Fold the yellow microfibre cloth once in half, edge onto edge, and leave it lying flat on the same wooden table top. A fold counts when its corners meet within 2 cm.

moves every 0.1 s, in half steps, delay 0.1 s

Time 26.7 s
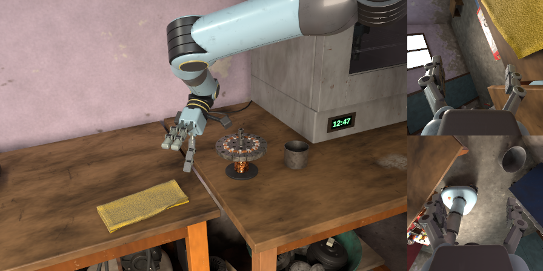C526 R728619475499600500591501459104e698588406 L475620460467555423522583551104e490541440

hold
hold
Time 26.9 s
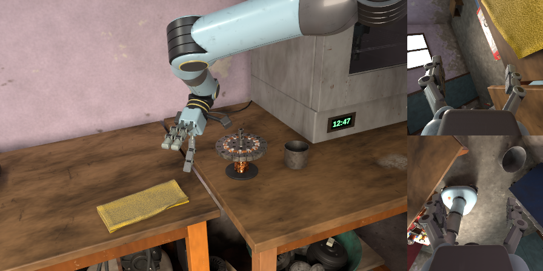C526 R728619475499600500591501459104e698588406 L475620460467555423522583551104e490541440

done
